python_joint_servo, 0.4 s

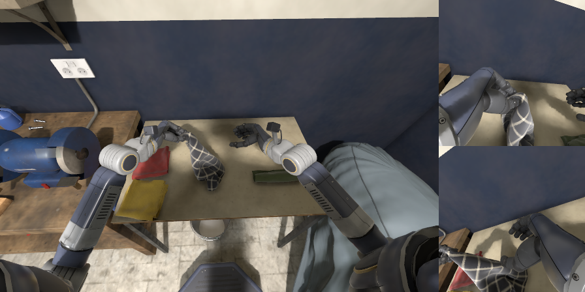R joints 67 39 -87 109 38 -39 74, 534 -84 1040, 28 83 -49, 95 -32 0, 50, tips 15 14 124, 21 80 125, 4 79 125, -12 80 122, -28 82 110. L joints 60 32 -72 108 40 -49 51, 543 92 1050, 27 -74 -62, -96 -22 -16, 0, tips 14 -39 125, 22 -51 126, 2 -47 126, -12 -47 122, -27 -49 110. Torso joints 647. Base. Head -3 50. Camera 110 -4 1504, 64 -3 -77, -5 -100 0
right.servo_j([1.178, 0.673, -1.527, 1.898, 0.657, -0.684, 1.299])
right.gripper.move(0.050)
right.move_thumb(0.015, 0.014, 0.124)
right.move_index(0.021, 0.080, 0.125)
right.move_middle(0.004, 0.079, 0.125)
right.move_ring(-0.012, 0.080, 0.122)
right.move_little(-0.028, 0.082, 0.110)
left.servo_j([1.047, 0.552, -1.261, 1.891, 0.692, -0.847, 0.886])
left.gripper.move(0.000)
left.move_thumb(0.014, -0.039, 0.125)
left.move_index(0.022, -0.051, 0.126)
left.move_middle(0.002, -0.047, 0.126)
left.move_ring(-0.012, -0.047, 0.122)
left.move_little(-0.027, -0.049, 0.110)
torso.move(0.647)
base.move(0.000, 0.000, 0.000)
head.move(-0.054, 0.872)

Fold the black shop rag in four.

right.servo_j([1.322, 0.713, -1.642, 1.876, 0.833, -0.548, 1.171])
right.move_index(0.021, 0.079, 0.125)
right.move_middle(0.004, 0.080, 0.125)
left.servo_j([0.903, 0.711, -1.212, 1.964, 0.536, -1.015, 1.020])
left.move_thumb(0.017, -0.064, 0.115)
left.move_index(0.020, -0.037, 0.120)
left.move_middle(0.004, -0.040, 0.122)
left.move_ring(-0.012, -0.048, 0.122)
left.move_little(-0.027, -0.050, 0.110)
torso.move(0.648)
